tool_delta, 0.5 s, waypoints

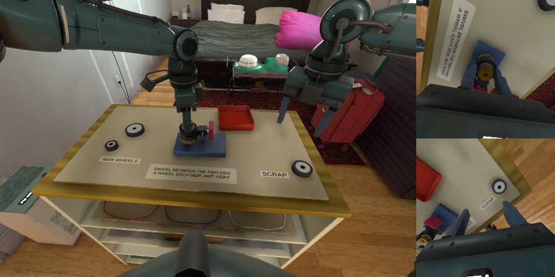R 218 254 333, 0 100 0, 81 0 -59, 75. L -62 307 406, -1 100 -1, -18 1 98, 38. Base. Head -4 42. Camera 412, 0 67 74, 100 0 0

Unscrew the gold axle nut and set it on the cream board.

R501500501 L498500500499500571500 B500500500
